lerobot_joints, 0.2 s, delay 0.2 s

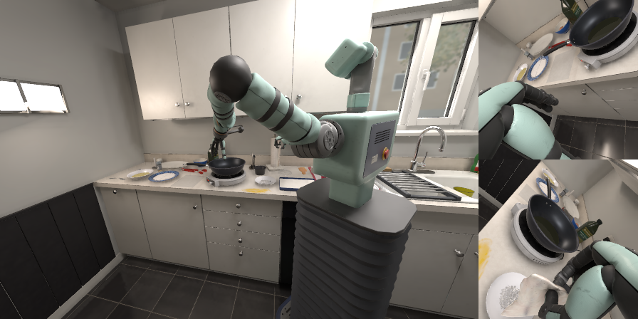R joints 53 50 -40 120 77 -98 74, 467 -122 276, 10 1 -99, 91 40 10, 0, tips 16 26 91, 17 36 89, 6 38 53. L joints -10 123 8 124 101 -47 61, 397 362 332, 0 0 -100, -100 0 0, 81, tips 13 10 103, 18 -89 104, 3 -89 105. Torso joints 430. Base. Camera -273 699 527, 80 -54 -28, -57 -82 -5
{"right_j1.pos": 53.0, "right_j2.pos": 49.6, "right_j3.pos": -40.4, "right_j4.pos": 120.1, "right_j5.pos": 77.3, "right_j6.pos": -98.1, "right_j7.pos": 73.7, "right_grip.pos": 0, "right_thumb_x.pos": 15.6, "right_thumb_y.pos": 26.3, "right_thumb_z.pos": 90.6, "right_index_x.pos": 17.2, "right_index_y.pos": 36.1, "right_index_z.pos": 88.7, "right_middle_x.pos": 5.7, "right_middle_y.pos": 37.9, "right_middle_z.pos": 52.5, "left_j1.pos": -9.9, "left_j2.pos": 123.2, "left_j3.pos": 8.0, "left_j4.pos": 123.6, "left_j5.pos": 100.6, "left_j6.pos": -47.5, "left_j7.pos": 60.6, "left_grip.pos": 100, "left_thumb_x.pos": 12.8, "left_thumb_y.pos": 10.3, "left_thumb_z.pos": 103.3, "left_index_x.pos": 17.8, "left_index_y.pos": -89.0, "left_index_z.pos": 104.3, "left_middle_x.pos": 3.4, "left_middle_y.pos": -89.5, "left_middle_z.pos": 105.3, "t1.pos": 430.2, "forward.pos": 0.0, "left.pos": 0.0, "turn_left.pos": 0.0}

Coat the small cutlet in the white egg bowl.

{"right_j1.pos": 68.6, "right_j2.pos": 44.1, "right_j3.pos": -45.1, "right_j4.pos": 112.5, "right_j5.pos": 88.6, "right_j6.pos": -115.8, "right_j7.pos": 99.4, "right_grip.pos": 0, "right_thumb_x.pos": 15.9, "right_thumb_y.pos": 36.3, "right_thumb_z.pos": 84.6, "right_index_x.pos": 19.1, "right_index_y.pos": 28.4, "right_index_z.pos": 83.1, "right_middle_x.pos": 5.7, "right_middle_y.pos": 37.4, "right_middle_z.pos": 52.8, "left_j1.pos": -10.0, "left_j2.pos": 123.2, "left_j3.pos": 7.9, "left_j4.pos": 123.8, "left_j5.pos": 100.2, "left_j6.pos": -47.3, "left_j7.pos": 60.9, "left_grip.pos": 100, "left_thumb_x.pos": 12.8, "left_thumb_y.pos": 10.3, "left_thumb_z.pos": 103.3, "left_index_x.pos": 17.8, "left_index_y.pos": -89.0, "left_index_z.pos": 104.3, "left_middle_x.pos": 3.4, "left_middle_y.pos": -89.5, "left_middle_z.pos": 105.3, "t1.pos": 431.6, "forward.pos": 0.0, "left.pos": 0.0, "turn_left.pos": 0.0}
